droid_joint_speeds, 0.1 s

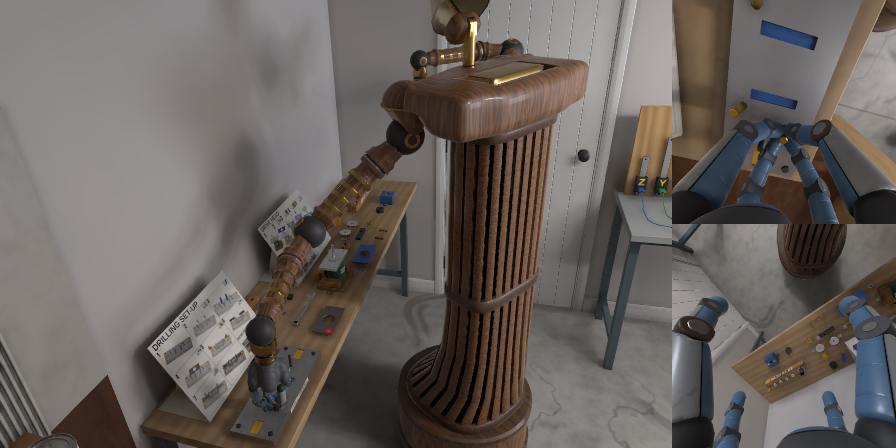R joints 62 104 -78 131 109 -90 25, 497 -229 531, 0 0 -100, 71 71 -1, 195, tips 0 -110 179, 109 0 179, 0 109 179, -109 0 179. L joints 70 54 79 61 -52 -83 -36, -62 925 54, 4 -1 -100, 9 -100 1, 6, tips 0 12 178, 13 0 178, 0 -13 179, -12 0 178. Torso joints 527. Base. Camera -1095 1319 1195, 74 -49 -46, -58 -81 -8

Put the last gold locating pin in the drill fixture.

[0.00, 0.00, 0.00, 0.00, 0.00, 0.00, 0.00, 0.00, 0.000, 0.000, 0.000, 0.000, 0.000, 0.000, 0.000, 0.000, 0.000, 0.000, 0.000, 0.000, 0.00, 0.00, 0.00, 0.00, 0.00, 0.00, 0.00, 1.00, 0.000, 0.010, 0.012, 0.015, 0.000, 0.014, 0.003, -0.019, 0.014, -0.015, -0.004, 0.010, 0.000, 0.000, 0.000, 0.00]
